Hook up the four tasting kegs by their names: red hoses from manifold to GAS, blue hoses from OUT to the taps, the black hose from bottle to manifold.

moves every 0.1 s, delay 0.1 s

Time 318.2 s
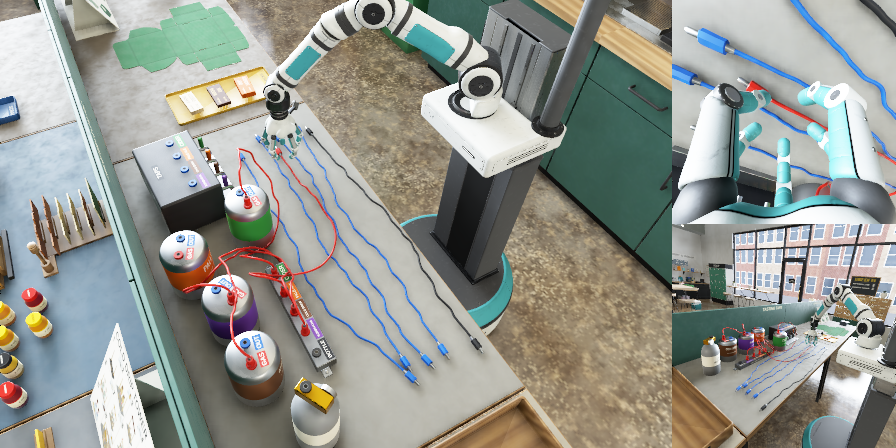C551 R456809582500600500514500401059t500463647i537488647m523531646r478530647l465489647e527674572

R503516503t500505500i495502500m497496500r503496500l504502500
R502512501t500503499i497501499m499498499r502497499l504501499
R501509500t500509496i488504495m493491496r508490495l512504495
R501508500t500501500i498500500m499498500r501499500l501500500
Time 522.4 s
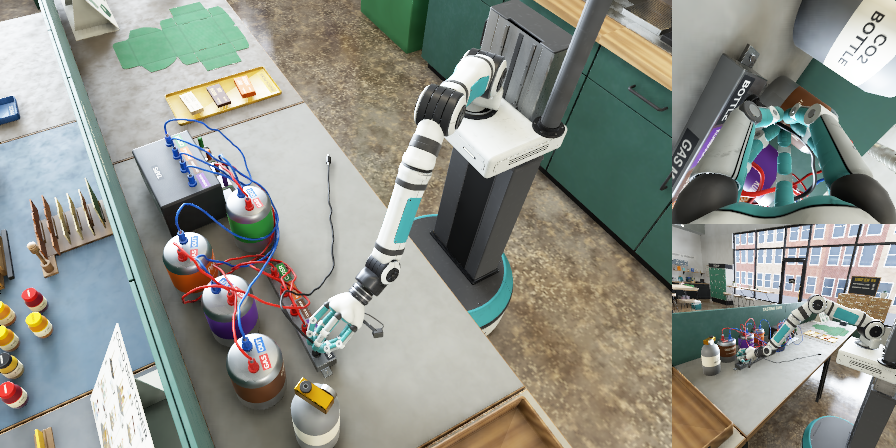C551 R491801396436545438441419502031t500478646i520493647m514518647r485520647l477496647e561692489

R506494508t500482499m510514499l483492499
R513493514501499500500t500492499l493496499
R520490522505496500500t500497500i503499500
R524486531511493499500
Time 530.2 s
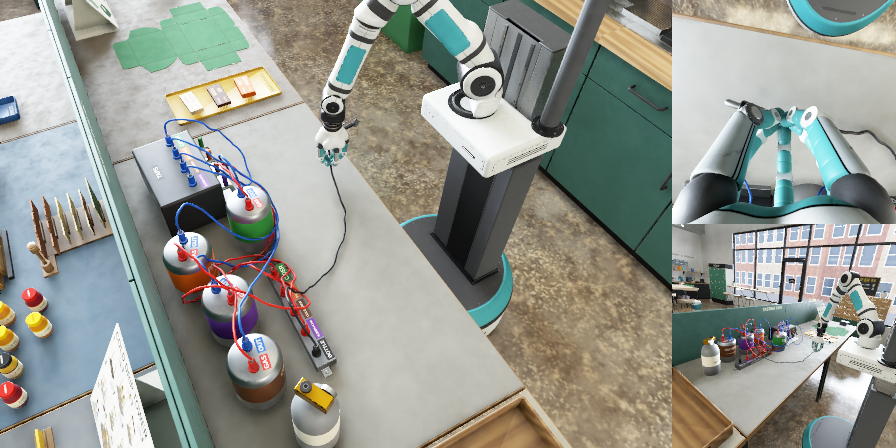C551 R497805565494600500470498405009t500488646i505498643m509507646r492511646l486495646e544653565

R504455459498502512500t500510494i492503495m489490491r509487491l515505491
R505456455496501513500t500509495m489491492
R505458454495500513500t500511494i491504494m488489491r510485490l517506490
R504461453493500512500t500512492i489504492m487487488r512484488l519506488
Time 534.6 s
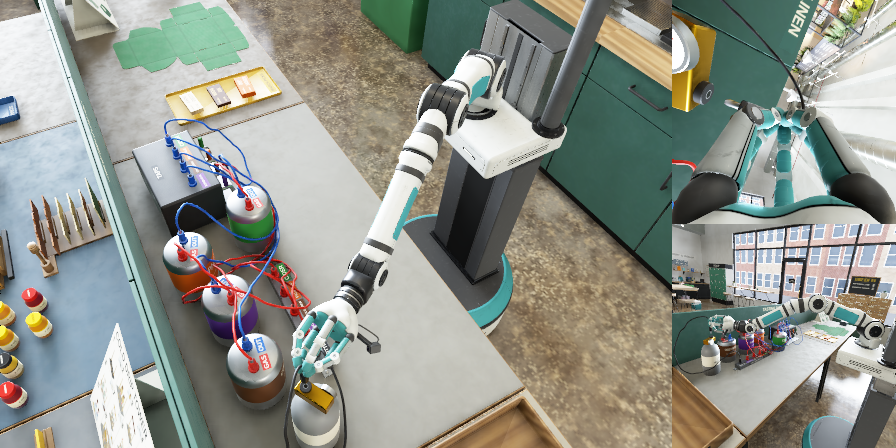C551 R488738354450500413459412523009t500488647i505497643m509507647r492511647l486495647e563691489

R500498502i497502499m492495495r506491495l510503495
Rt500506497
Ri498502499
Rr506492495l510503495
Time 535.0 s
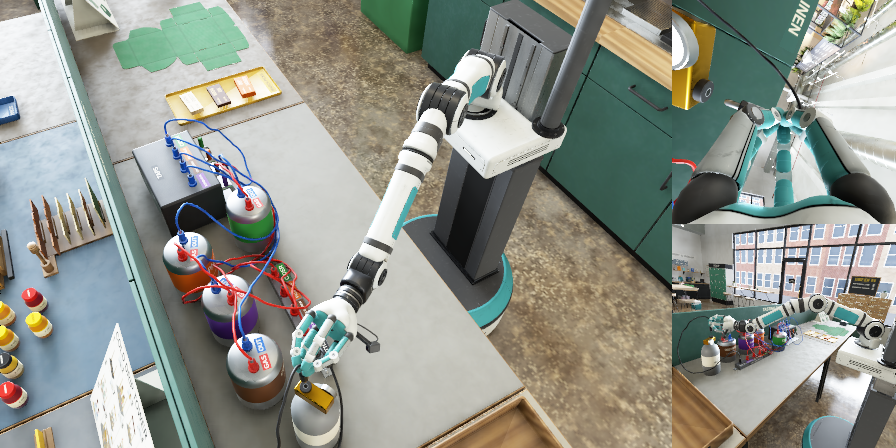C551 R487738354450500413459412523010t500488647i505498644m509508646r492511647l486495647e563691489

Rt500506497m493495496l509503495
Rt500505497i499501499m493496496l509503496
Rr506493495
Rl508503496
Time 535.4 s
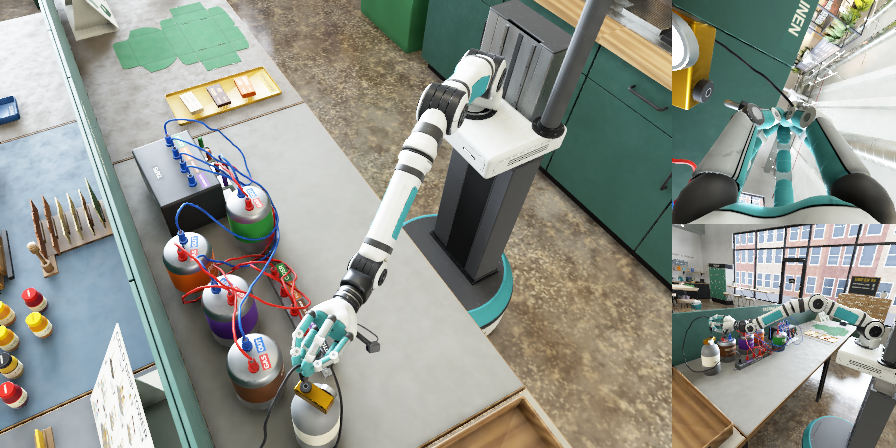C551 R487738354450500413459412523010t500488647i505497644m509508647r491511647l485495647e563691489

Ri499501500m494496497r505493496
hold
hold
hold
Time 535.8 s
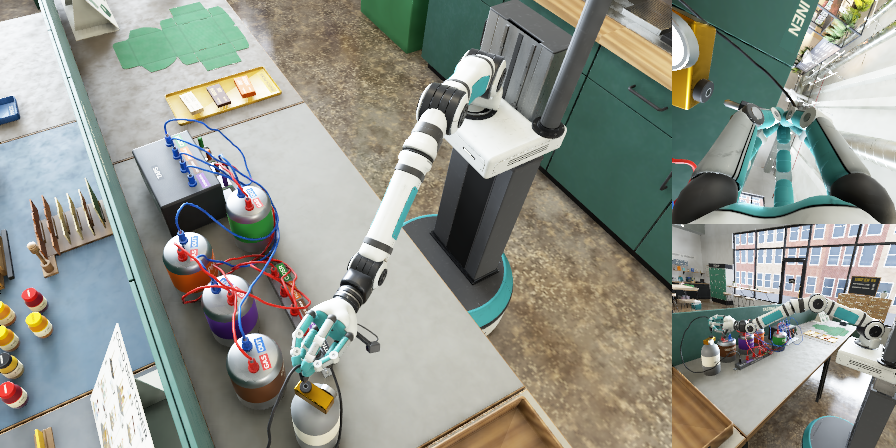C551 R487738354450500413459412523010t500488647i505497644m509508647r491511648l485495647e563691489

hold
R501503500
R501508499t500505498i500501500m494497497
R501508500
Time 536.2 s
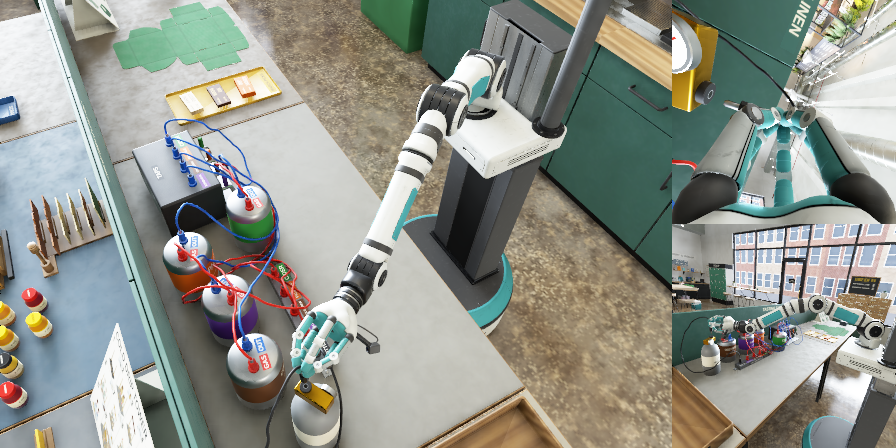C551 R487739354450500413459412523010t500488647i505497644m509508647r491511648l485496647e562692489

R501505501r505494496
R501504502
R501506502t500504498l508502497
R501507503
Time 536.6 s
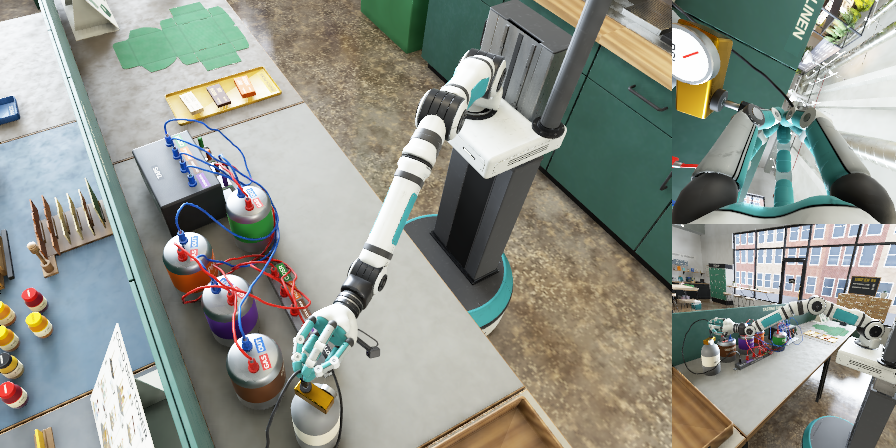C551 R488742353450500413459412523010t500488647i505498644m509508647r491512648l485496647e562694488

R501508504
R501506503
R501504502500500500500
hold
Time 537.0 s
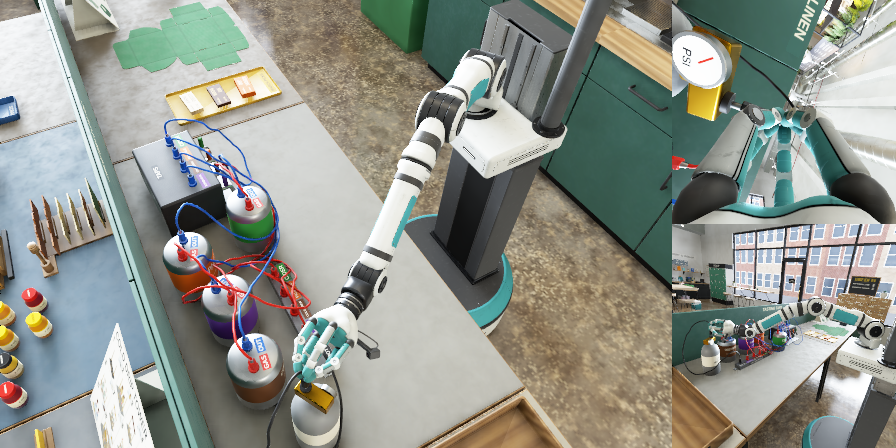C551 R488744354450499413460412524010t500489647i505498644m510509647r492512648l485497648e562696487

hold
Ri500500501r504493496
Rm494497497l507500497
Ri501499500l506500497
R500501502t500502499i502499501m495497498r504494497
R500496503l506500498
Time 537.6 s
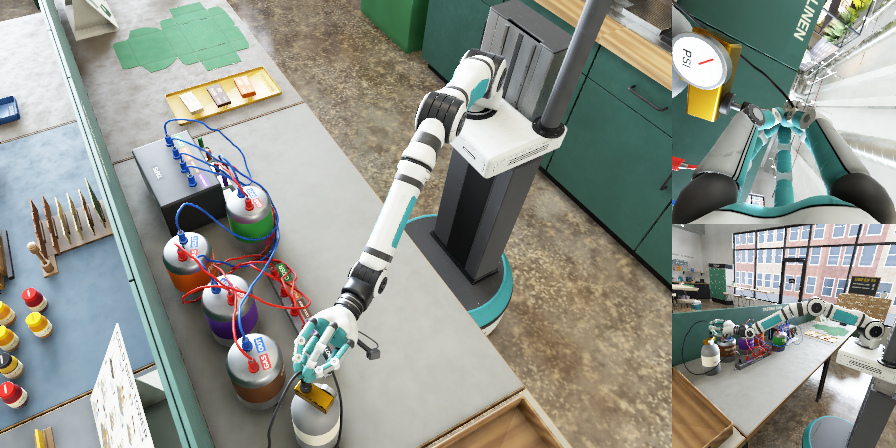C551 R488744354450499413460412524011t500489647i505499644m510509647r491513648l485497648e562696487

R500491503
R501486502t500503498l507500497
R501486502t500502499i503500502m496499499r503496498l505500498
R501488502
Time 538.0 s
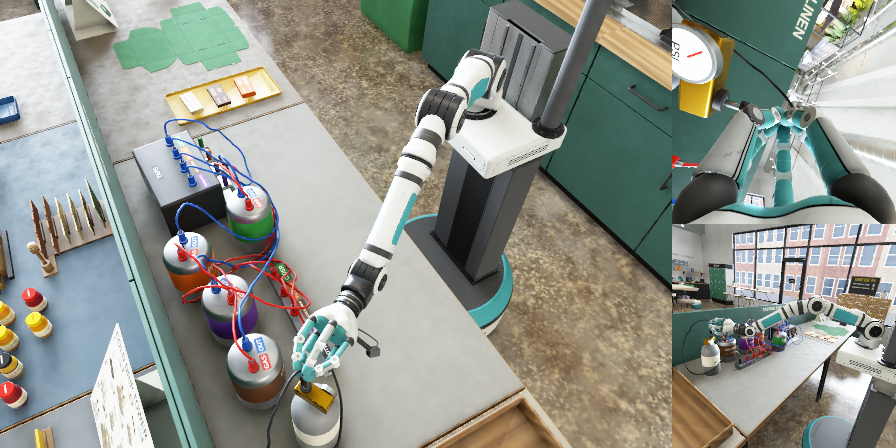C551 R488742354450500413460412524011t500487647i506498644m510508648r491512648l485496648e562693488

R500492502m496499498
hold
hold
hold
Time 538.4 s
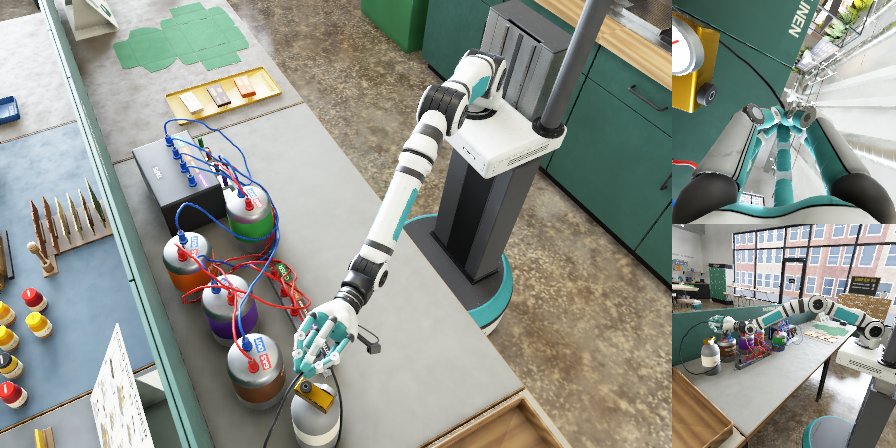C551 R488739354450500413460412524009t500487648i506498645m508511648r493509647l484496648e563692488

hold
hold
hold
hold
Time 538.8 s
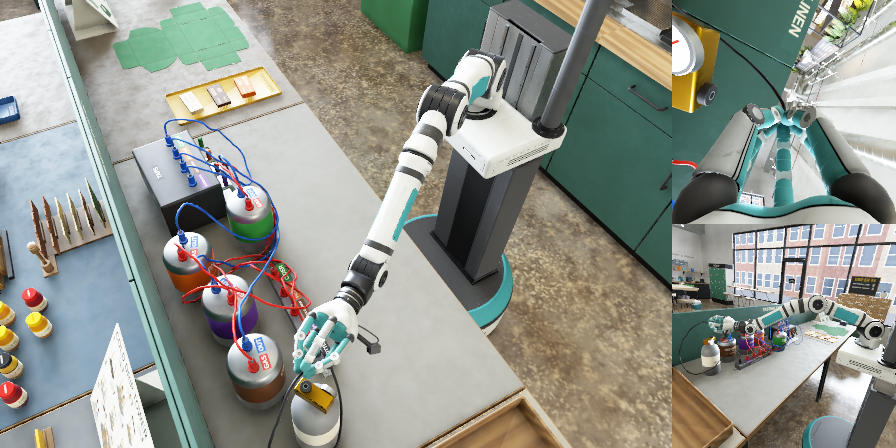C551 R488739354450500413460412524009t500487648i507498645m508511648r493508647l484496648e563692488

hold
hold
R505490500500499500500
R510480498502499501500
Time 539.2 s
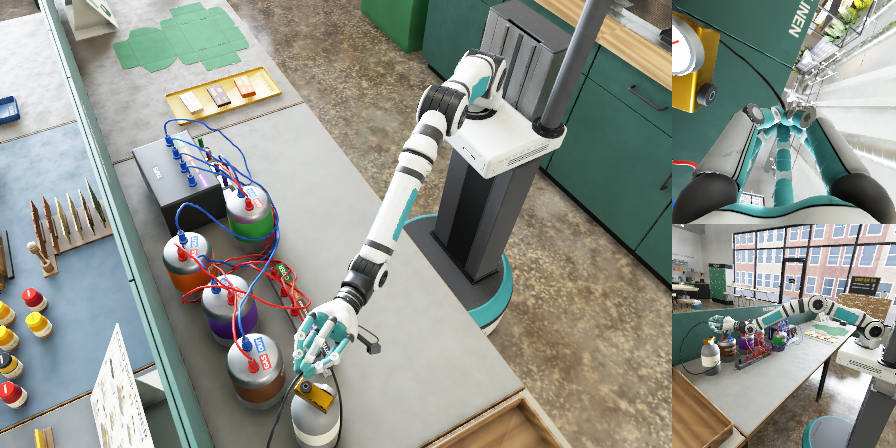C551 R488739354450500413460412524009t500487648i507498645m508511648r493508647l484496648e563692488

R517469497505498502500
R526463497507496503500
R539462499511494504500
R550469503514493503500
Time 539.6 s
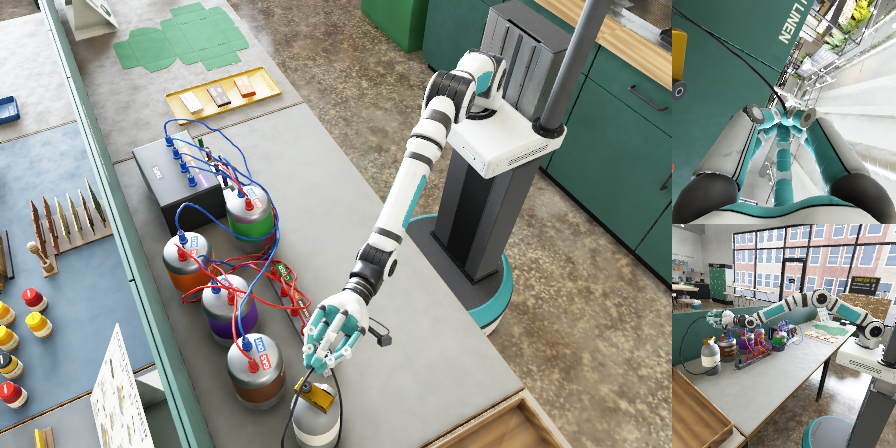C551 R497725352454506411462409514009t500487648i507498645m508511648r493508647l484496648e569677492

R554485513517492502500
R553504523520492502500
R546520531522493502500
R537530536523493501500
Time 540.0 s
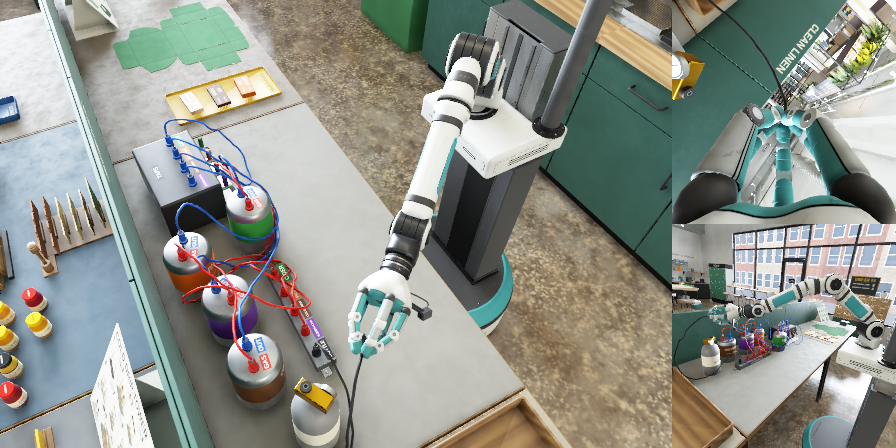C551 R518722357463525411465407488009t500487648i507498645m508511648r493508647l484496648e577663499

R528537539523494500500
R522540542523494500500
R517543542523494501500
R513544543522494500500
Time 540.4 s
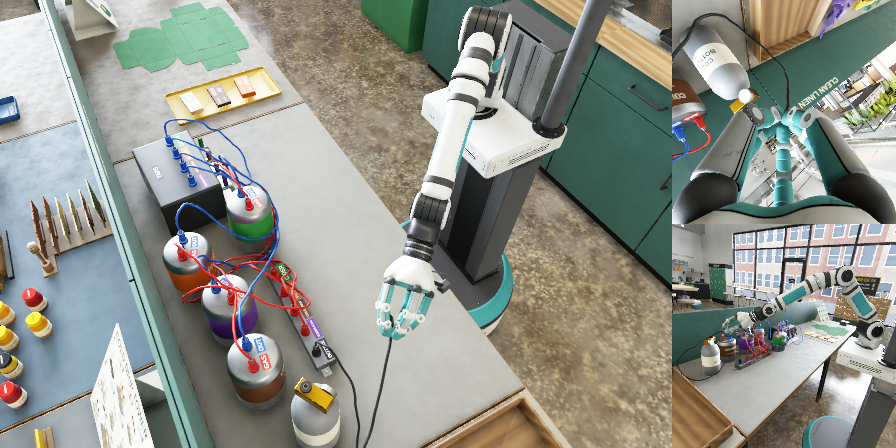C551 R532738374470554421469416454009t500487648i507498645m508511648r493508647l484496648e582654507

R509544543522494499500
R506544543522494499500
R503544543521494498500
R502544543521494497500
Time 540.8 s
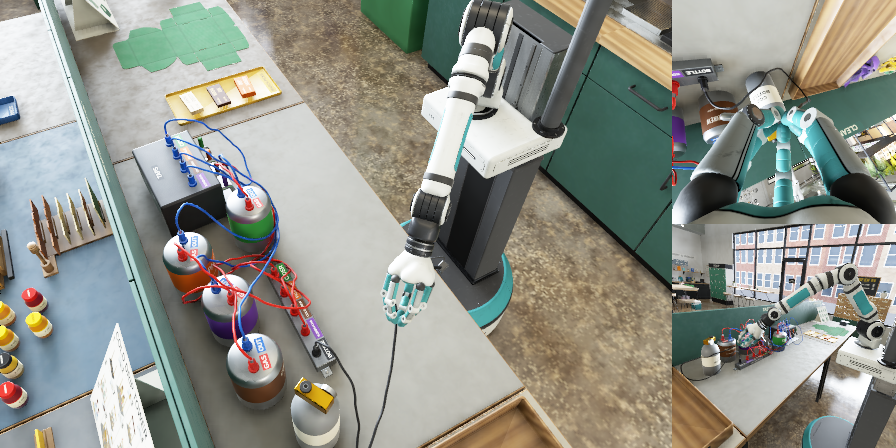C551 R537758393477577441475436427009t500487648i507498645m508511648r493508647l484496648e582652508

R500544543521494497500
R498543543521494496500
R496543544520494495500
R495543544519495494500
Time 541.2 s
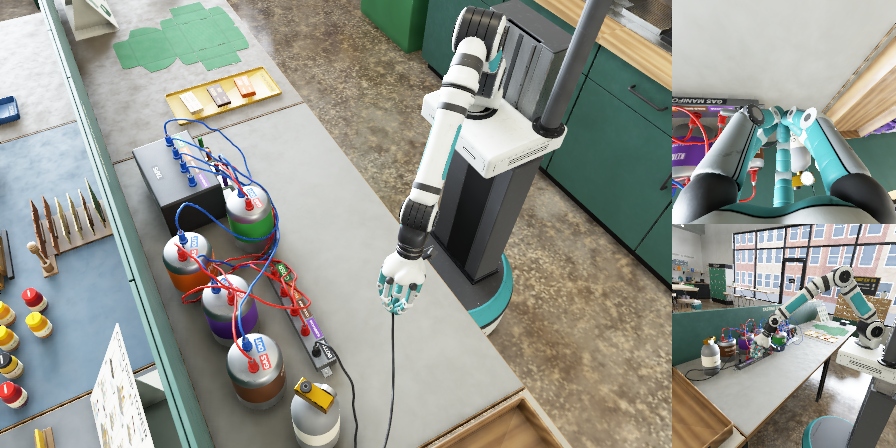C551 R537779412486593466480464409009t500487648i507498645m508511648r493508647l484496648e578656506

R493543543519495493500
R492542542518495493500
R492539541513497495500
R492534537507499497500
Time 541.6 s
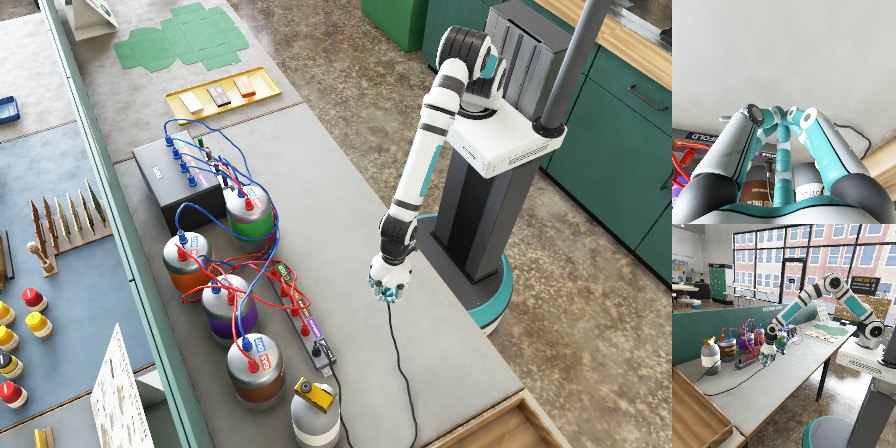C551 R534799432497600493486493401009t500487648i507498645m508511648r493508647l484496648e570665501

R493525529
R495519522
R497518516500500500500
R498519512
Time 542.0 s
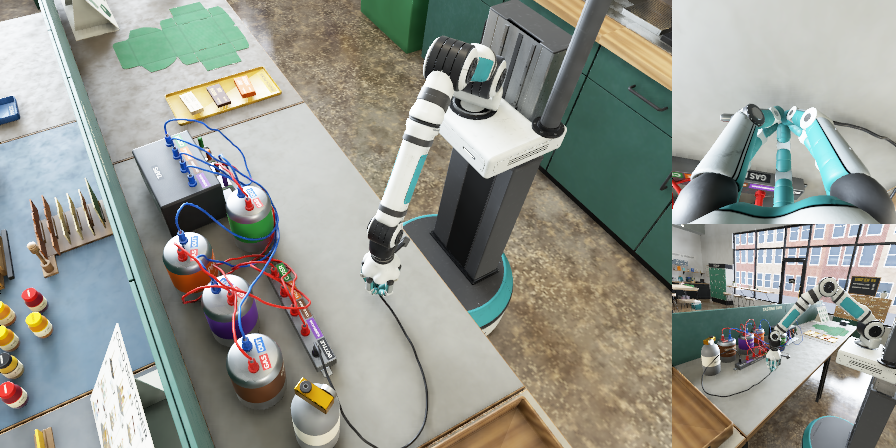C551 R531811445500600499487499401009t500487648i507498645m508511648r493508647l484496648e565669500

R499516510
R499511508
R500505505
R500504504
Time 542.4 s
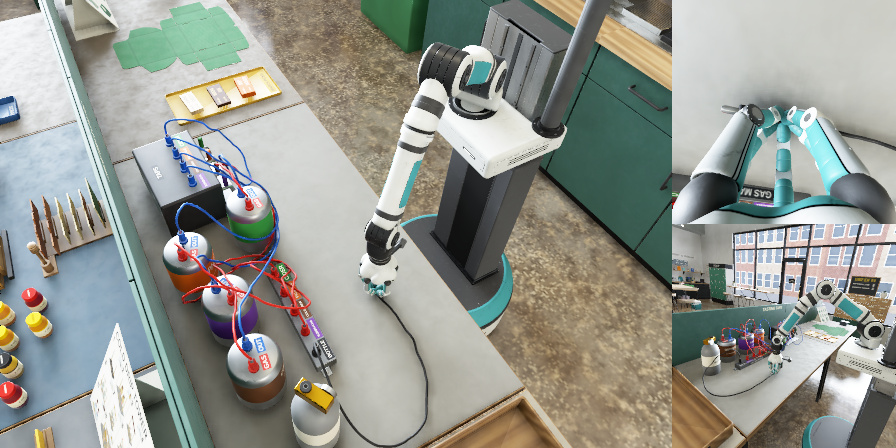C551 R530818448500600499487499401009t500487648i507498645m508511647r494508646l484496648e562672499

hold
hold
Ri502499501m498497499
Rt500495500i510497502m503504500r496507501l498498499
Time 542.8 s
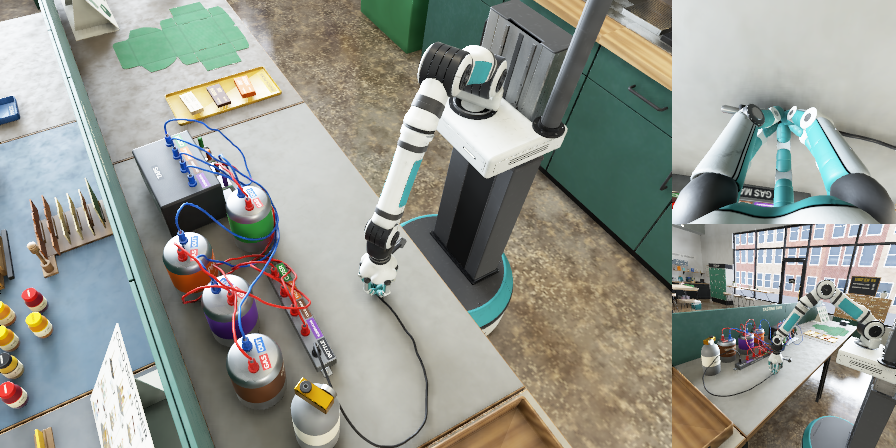C551 R530818448500600499487499401009t500487648i507498645m508511647r494508646l484496648e562672499

Rt500480500i525492503m512516501r487519501l484493499
Rt500474499i534489501m517524500r481527500l475490498
Rt500474499i528491500m519526501r483523500l476491499
Rt500480498i518494499m520526501
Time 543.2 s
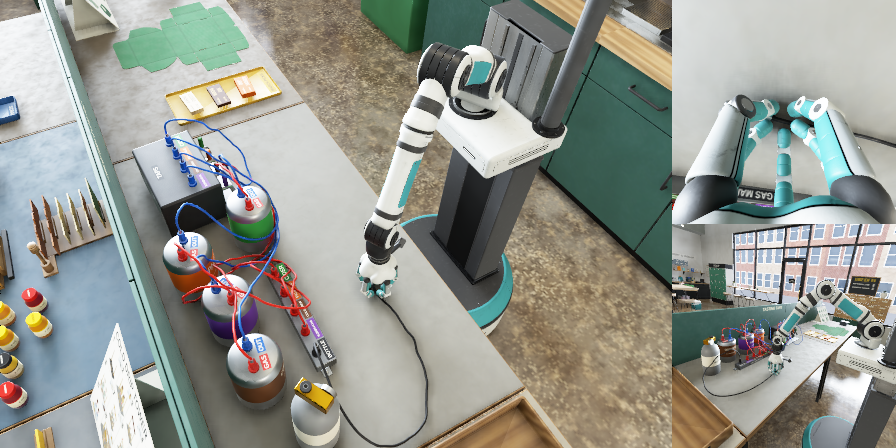C551 R530819449501600499487499401034t500472648i525492648m511516644r484522647l473491647e562673499

Rt500488499m518524502
Rt500497500m515520502
Rm513517502
hold
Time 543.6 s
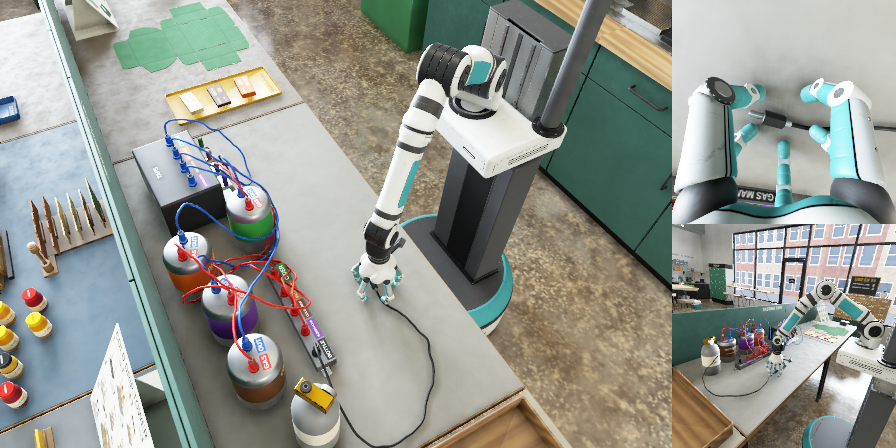C551 R530819449501600499487499401075t500453646i542486647m526536644r474536647l458486647e562673499

Rt500501500m509511503
Rm507508503
Rm505506503
Rm505505503
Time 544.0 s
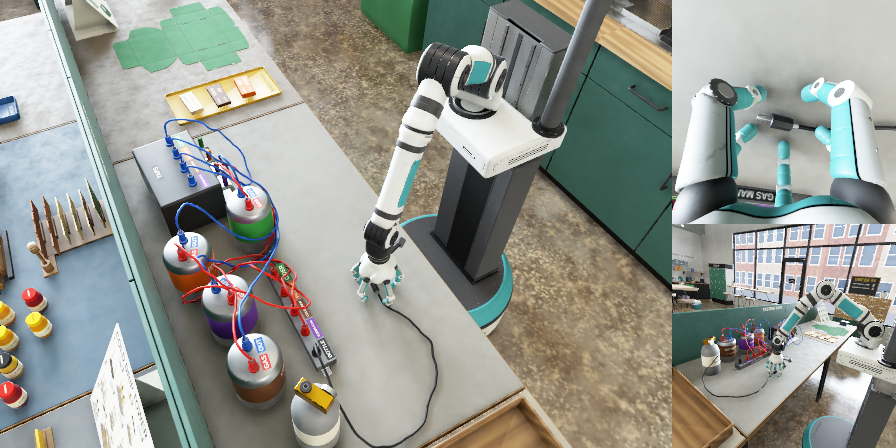C551 R530819449501600499487499401079t500455647i543486647m530542645r474536647l457486647e562673499

Rm504504503
Rm503504503
Rm503503503
R502500501m502503503
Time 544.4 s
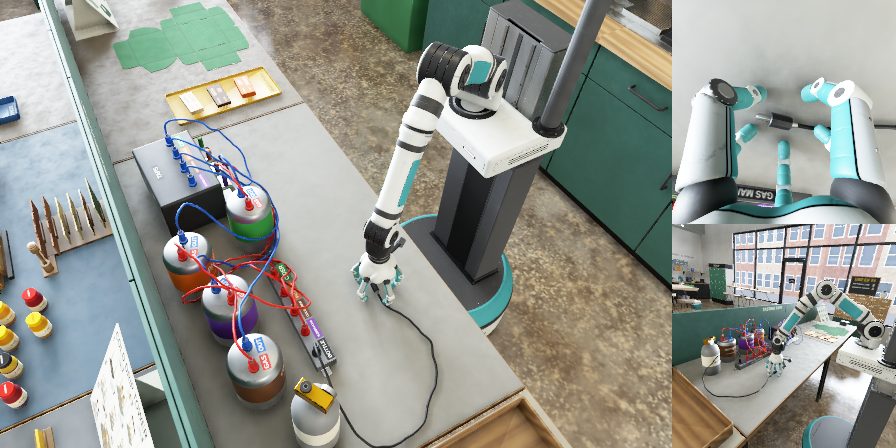C551 R530819449501600498487499401077t500455647i543486647m529540646r474536647l457486647e562672499

R501499501m502502503
R501496500
R501493500m501501501
R501488500m500499500
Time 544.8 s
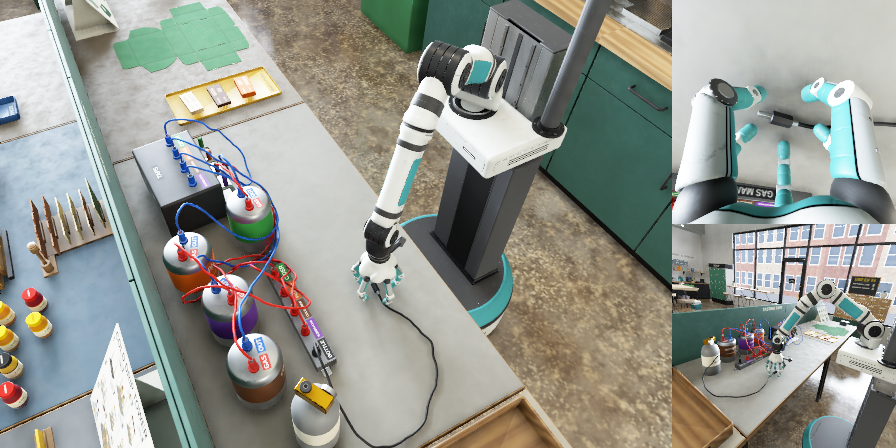C551 R530817449501600499487499401078t500455647i543486647m530541649r474536647l457486647e562672500

R500483500m498497499
R499480498m497496498
R497479497
R496477496m498498498
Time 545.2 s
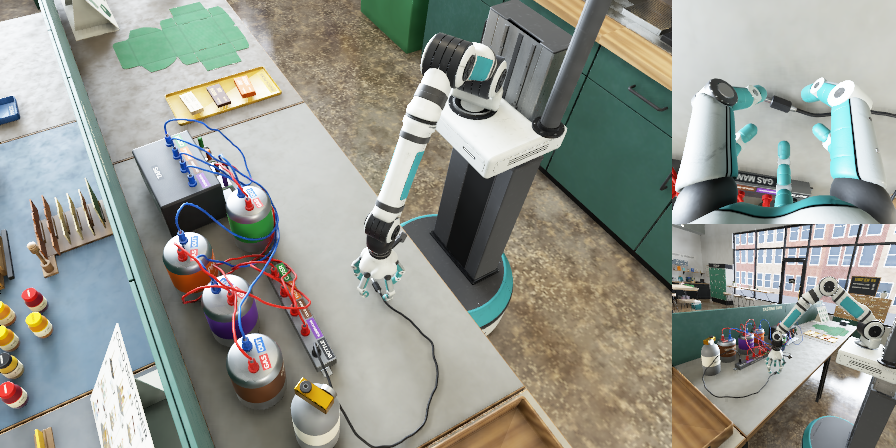C551 R530809448500600500487500401075t500455647i543486647m528538648r474536647l457486647e564667502

R496477495
R497482496
R498488498
R499494499
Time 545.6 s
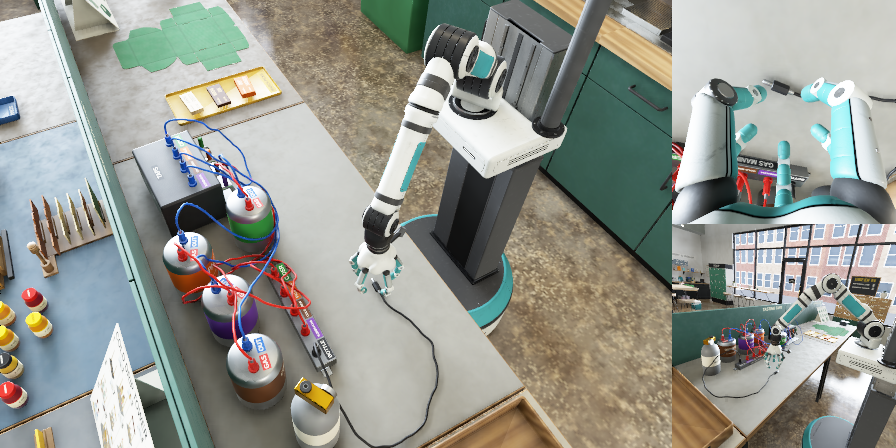C551 R528802446500600500487500401074t500455647i543486647m527537646r474536647l457486647e565664504

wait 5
R501499501
hold
hold
hold
R507500495500493500500
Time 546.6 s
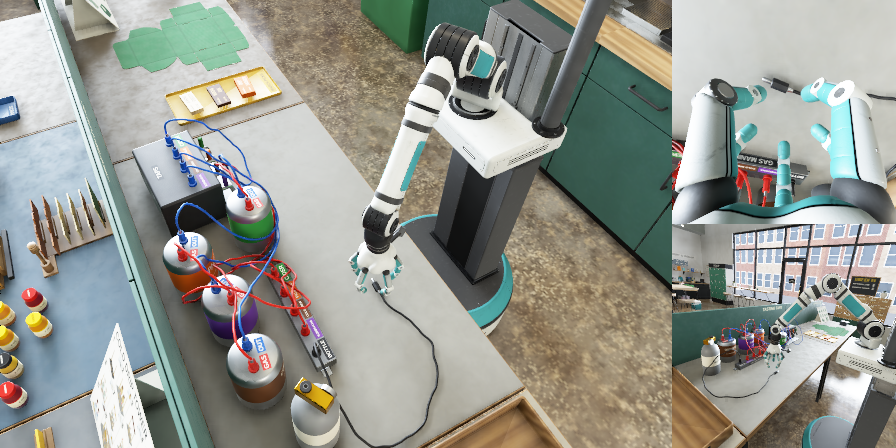C551 R528801445500600500487500401074t500455647i543486647m527537646r474536647l457486647e565664504

R514500489500487500500
R517499487500485501500
R515499488500485501500
R509499493500491500500
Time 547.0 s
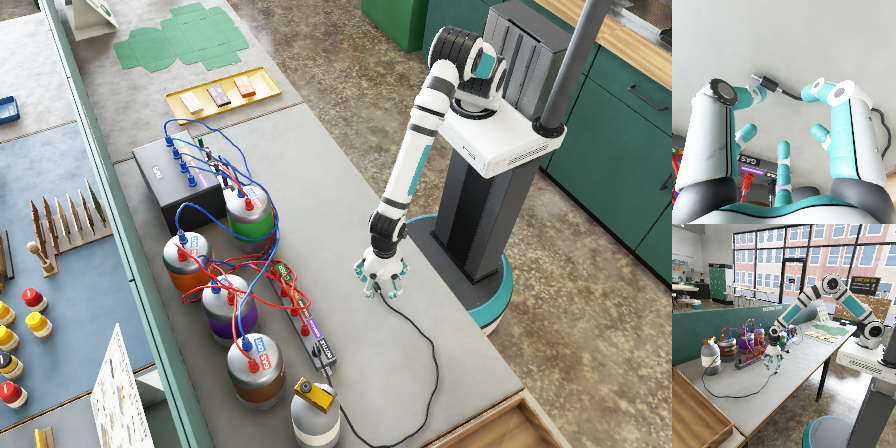C551 R533802441500600500503500400074t500455647i543486647m527537646r474536647l457486647e568664502

hold
hold
hold
hold
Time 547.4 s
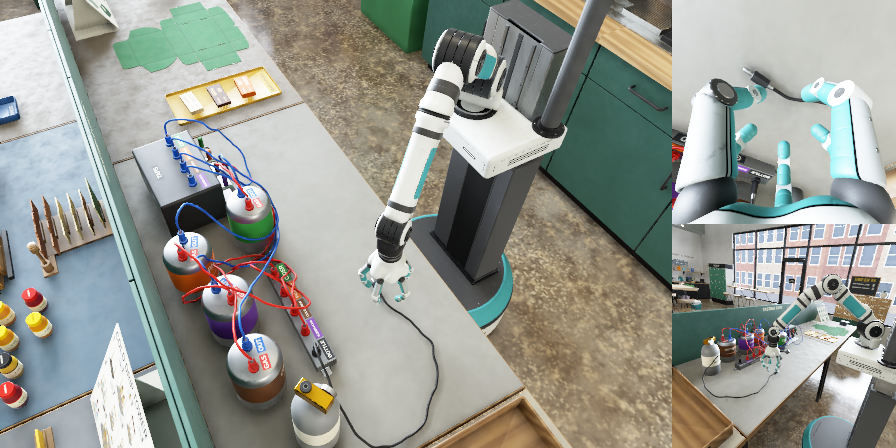C551 R535802439500600500511500401074t500455647i543486647m527537646r474536647l457486647e569665501

R502511506500499500500t500502500i498500500m499499500r501498500l502501500
R503523510499498500500t500505500i495501500m497496500r504495500l505502500
R503529511499497500500t500508500i492503500m495493500r506493500l508503500
R502528509t500510500i490504500m494491500r507491500l510503500
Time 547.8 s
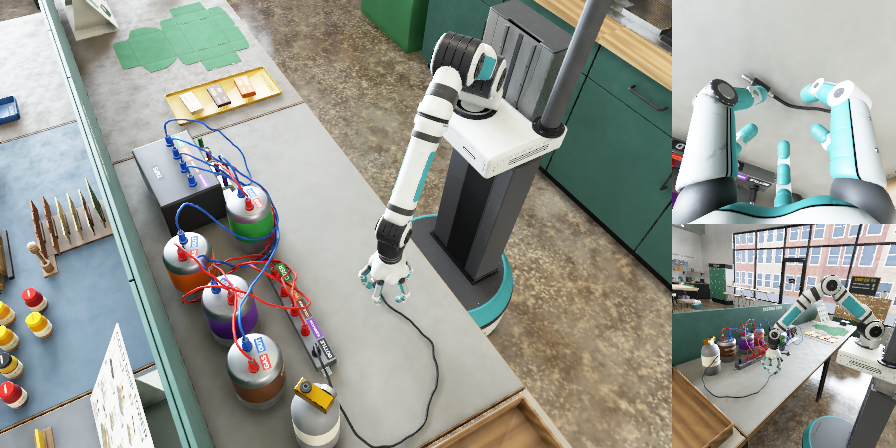C551 R536807441500600500512500401071t500456647i542486647m526536646r475535647l459487647e568667500

R502524507500499500500t500511500i489504500m493491500r507490500l511504500
R501518504t500512500i488504500m493491500r507490500l512504500
R501512502t500512500i488504500m493491500r507490500l512504500
R501507501t500512500i488504500m493490500r507490500l512504500
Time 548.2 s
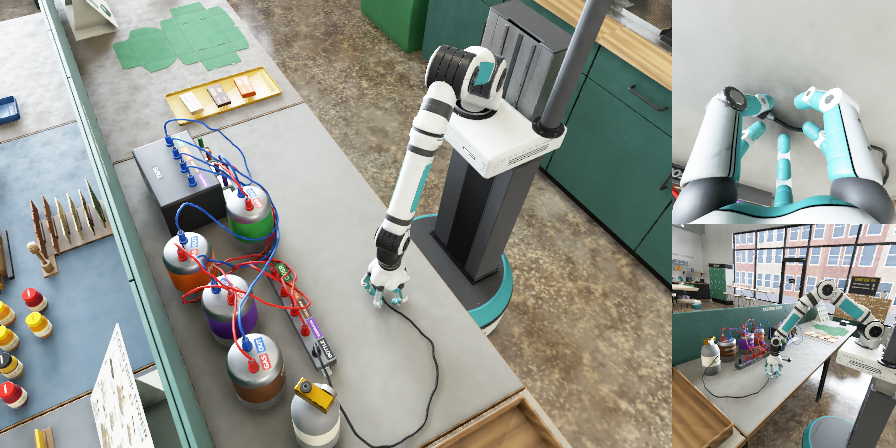C551 R536818443500600500515500401046t500469647i530491647m519526647r482524647l470491647e566673497

Rt500511500i488504500m493490500r507490500l512504500
R501504502t500512500i488504500m493490500r508489500l504501500
Rt500507499i494502500m493491500r504494499l499499499
Rt500509498i494502499m496495499r504493498
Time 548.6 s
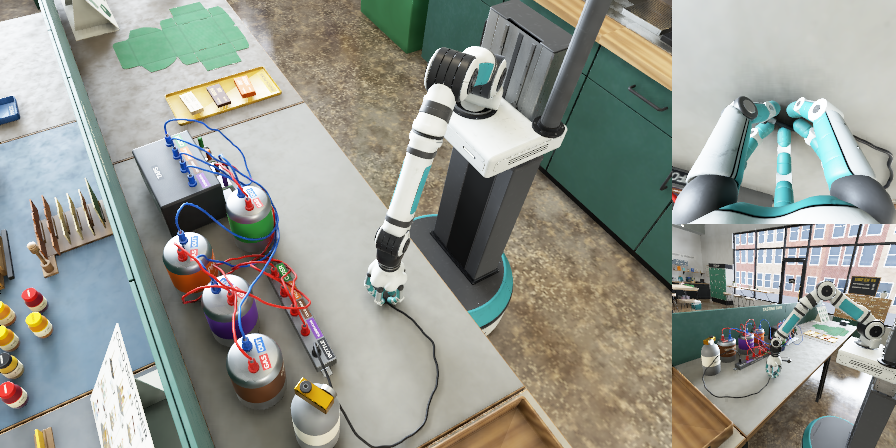C551 R536819443499600499514500401024t500479648i517495647m511515647r489516648l479495648e566674496

Rt500503499l505501499
Rt500510495i487504492m491491492r510489492l516505493
Rt500516490i478507485m485482485r517480484l526508486
Rt500521486i474508479m481476478r520475477l530509479
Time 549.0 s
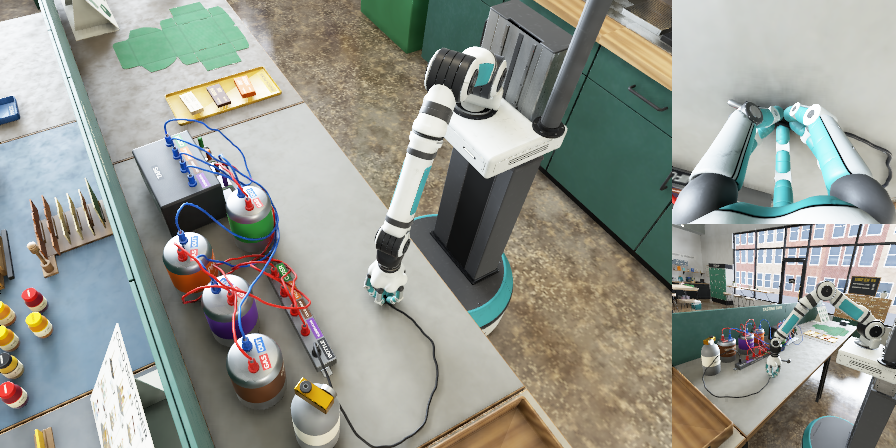C551 R536819443500600499515499401013t500487647i511497646m510511647r490511647l481495647e566674496

Ri478507482m482478479l527507481
Ri479507483m482480480r518477479l524507483
hold
hold
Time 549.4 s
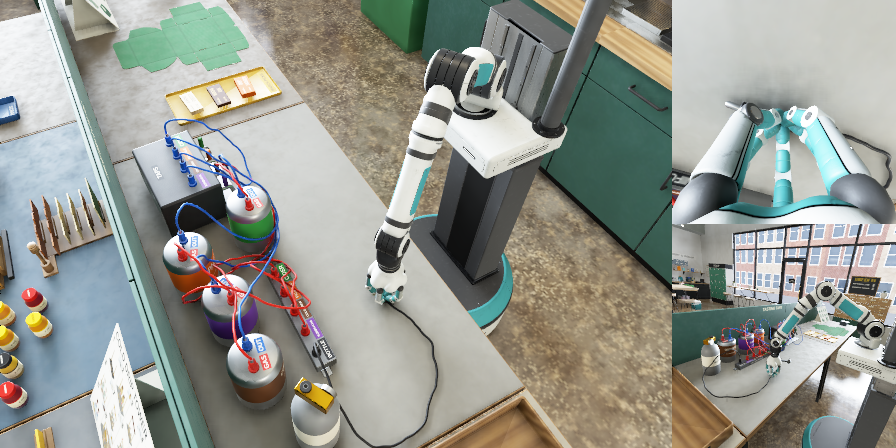C551 R536819443500600499515499401007t500489645i506498643m509508645r492508646l488497644e565674496

hold
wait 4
R501501503
R501497503
R501490503
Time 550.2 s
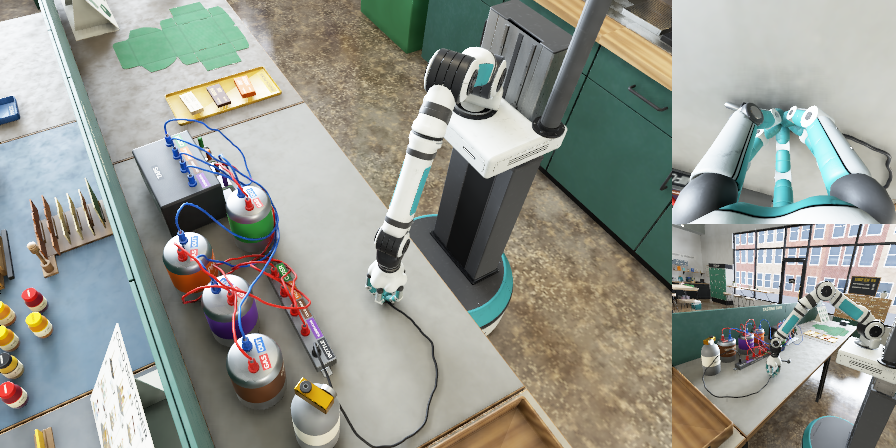C551 R536819443500600499515499401007t500489645i506498643m509508645r492508646l488498644e565674496

R500479501t500516490i482506486m484483484r517480482l520505486
R500469499t500510494i490504493m489489491r512487490l512502493
R499460497496504502500t500499500i502500502m497500500r503499499l499498501
R497453494491508505500t500503498i498501499m494496496r506494496l504500498
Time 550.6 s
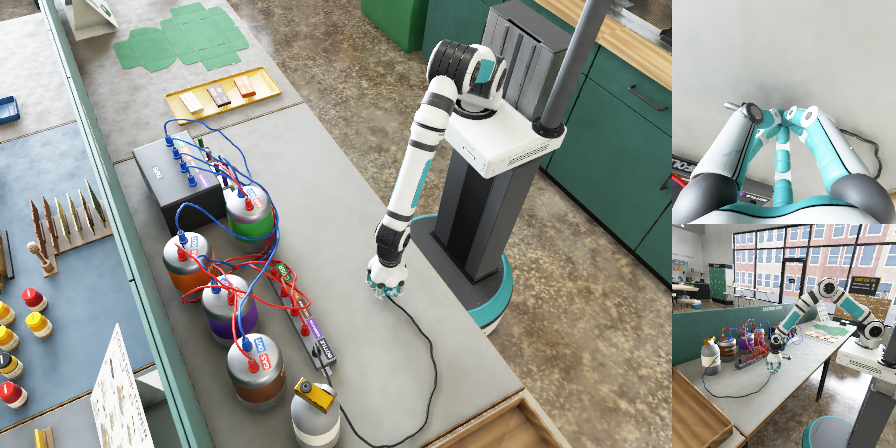C551 R536812443500600499514499401007t500489645i506498643m509508645r492508646l488498644e567669499

R494447490486511507500t500508496i493503495m491492493r510490492l510501495
R492444486482513507500
R490445481480514507500
R488447478480514506500
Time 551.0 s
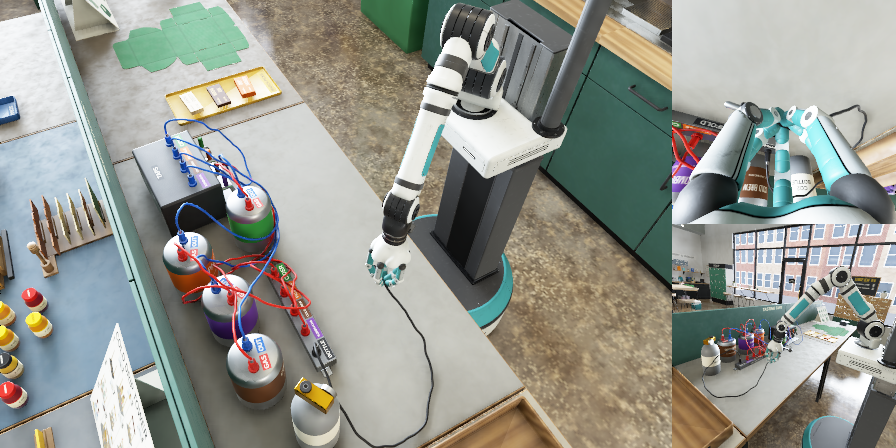C551 R533789438489597480500480402009t500488646i505497643m509508646r491508646l487497644e574653511

R485450474479514505500m490491493
R483452470478513504500i493503496
R482455467478512503500t500509495i492504495m489490492r511489491l512502494
R480457465478512503500
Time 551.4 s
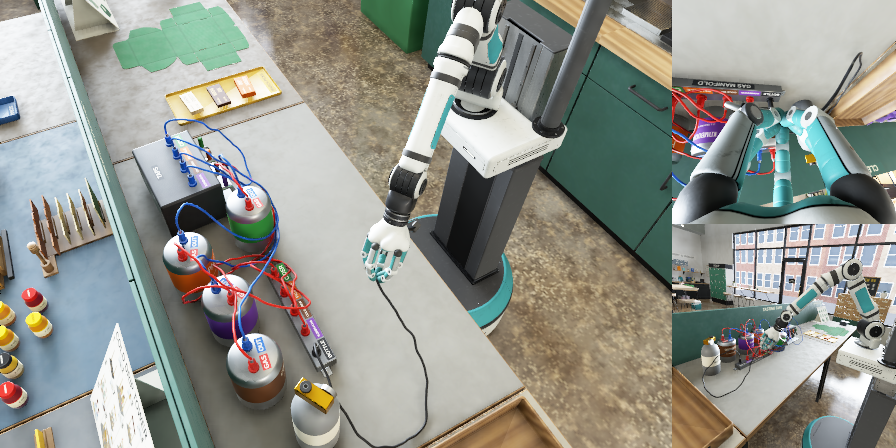C551 R526767425475585454483450415009t500488646i505497643m509508646r491509646l487498644e579645520

R479460462477511502500t500512493i489505492m488487489r513486488l515503491
R479463460477510501500t500514492i486505490m486485487r515484486l517504489
R477467459477509500500t500516490i484505488m484483484r516481483l520504487
R476469457477509499500t500517489i481506486m483481482r518479481l522505485
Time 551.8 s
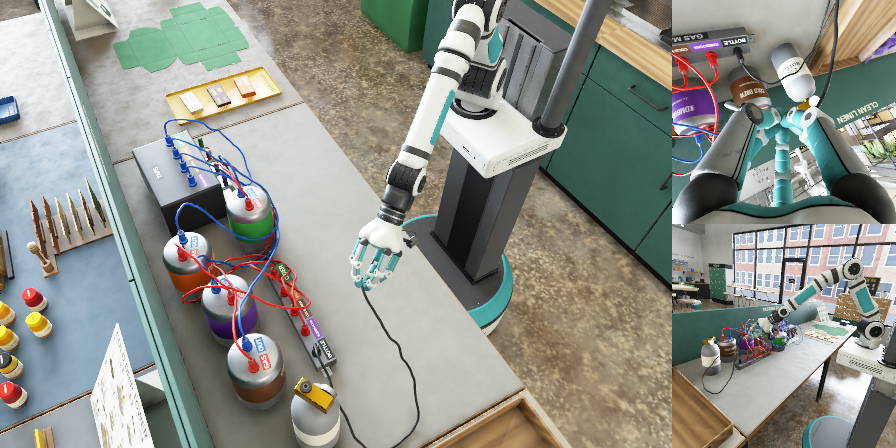C551 R517749407463566434471424441008t500489646i505498643m509508646r491509646l488498644e579645519

R475473455476508499500t500519487i480507483m481479479r519477478l524506482
R474477453476507499500i480507484m482479480r519478479l524506483
R473483451476506498500t500518488m482480480
R472488451476505498500
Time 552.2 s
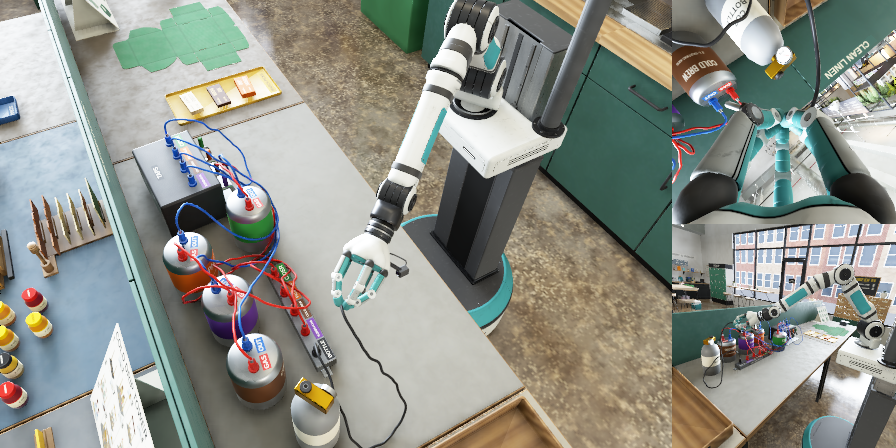C551 R505736386455540420464410475007t500489645i505498643m509508646r491508646l488498644e574654510

R473497453476504498500
R475504456477503498500
R479509464480502499500
R484512473484501500500
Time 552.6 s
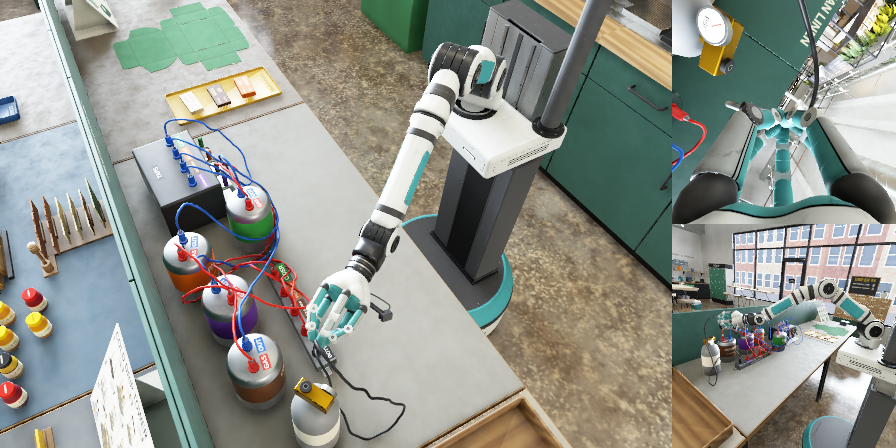C551 R493733363451513414460409509007t500489646i505498643m509508646r491509646l488498644e566674496

R490510483491500500500
R495507492
R498502498499500500500
R499501501
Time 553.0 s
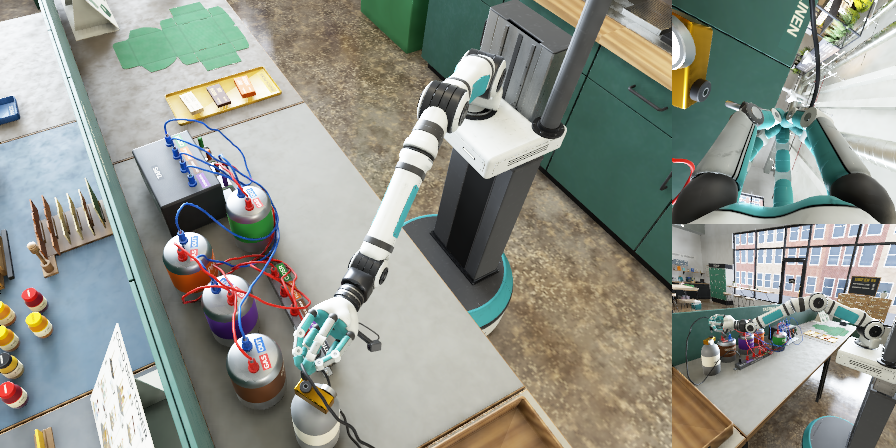C551 R488737354450500413459412523007t500489646i505498643m509508646r491509646l488498644e563690489

hold
hold
hold
hold
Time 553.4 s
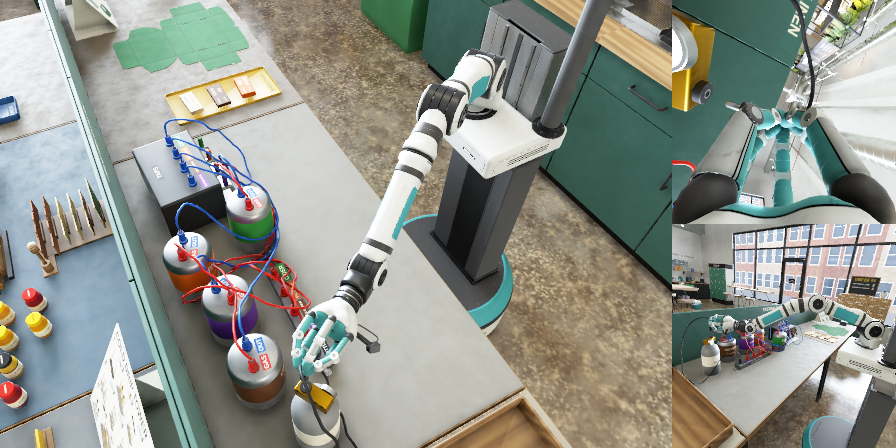C551 R487738354450500413459412523007t500489646i505498643m509508646r491509646l489498644e562691489

hold
hold
hold
R501504501
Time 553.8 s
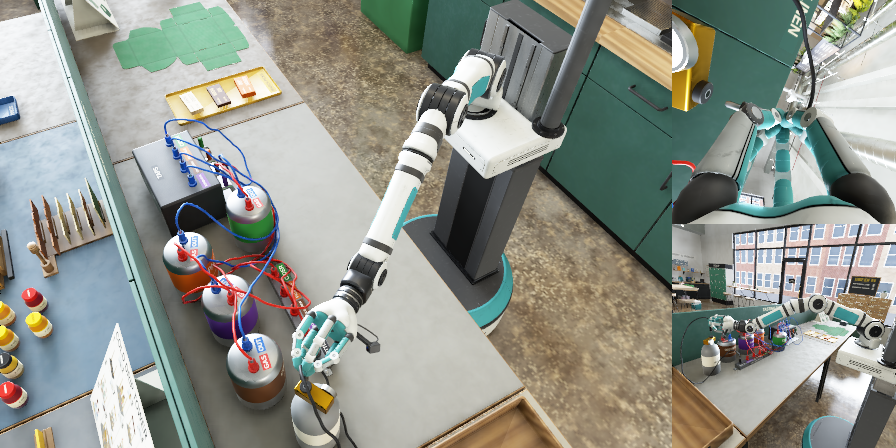C551 R487738354450500413459412523007t500489646i505498643m509508646r491509646l489498644e562691489

R501509500
R501509500
R501506501t500513492i487505490m486485487r514484486l516504489
R501505502t500507496i494502496m491492493r510490492l509501495
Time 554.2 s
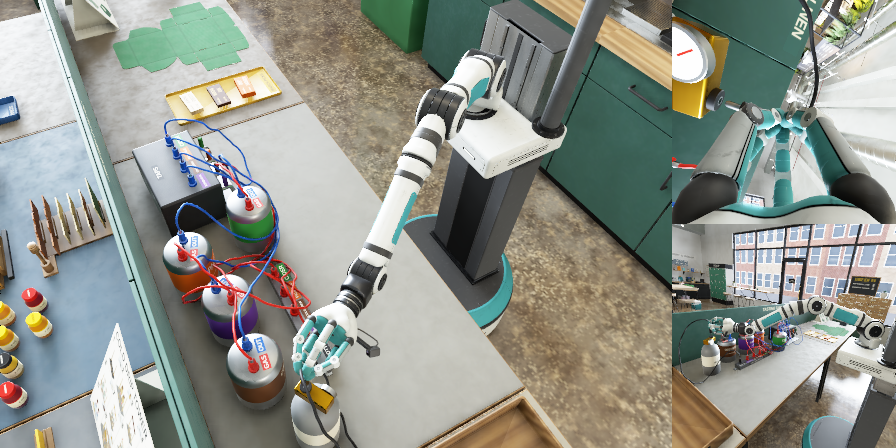C551 R488741353450500413459412523007t500489646i505498643m509508646r491509646l488498644e562694488

R501506502
R501507502
R501507503
R501506503t500510494i491503494m489489491r512488490l512502493
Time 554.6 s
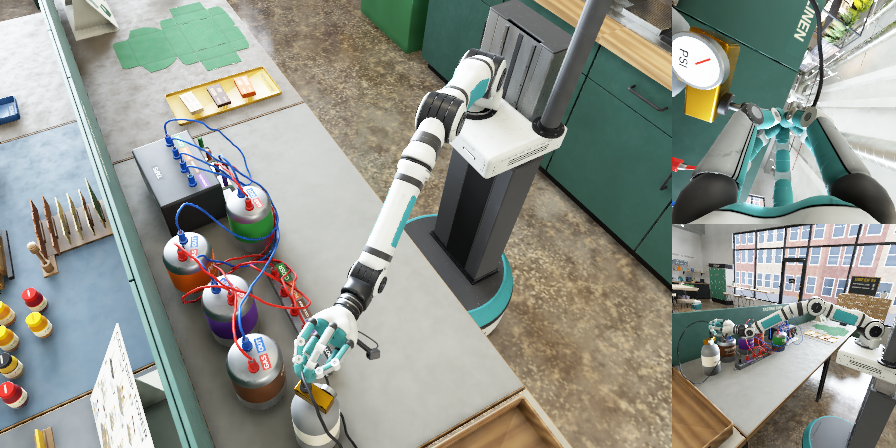C551 R488744353450500413460412524008t500489646i505498643m509508646r491509646l488498644e562696487

Rt500511493i489504492m487487489r513486488l515503491
Rt500513492i486505490m486485487r515483486l517503489
Rt500499500i505499503m498501500r503500499l498497501
Rt500506496i495502497m491493494r509491493l508501496
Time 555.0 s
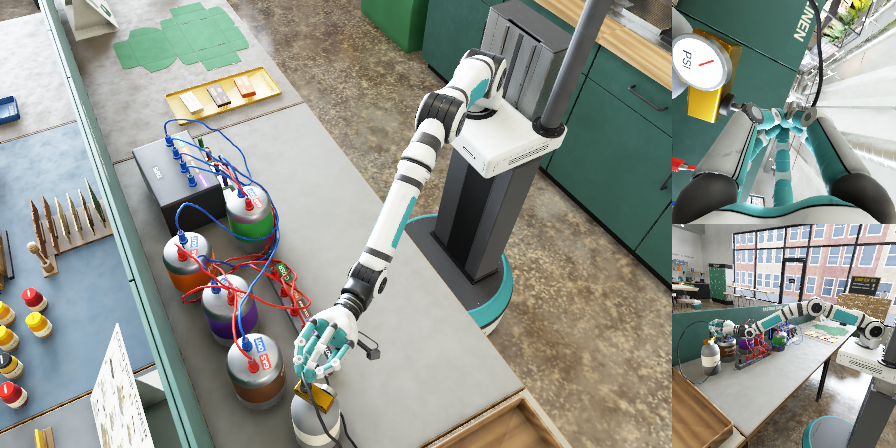C551 R488744354450499413460412524008t500489646i505498643m509508646r491509646l488498644e562696487

Rt500513492i486505490m485485486r515483486l517503489
Rt500519488i480506484m481479480r519477479l525504483
Rt500519488m481478479r519476478l525504483
Rt500518488i480506484r518477478l524504483
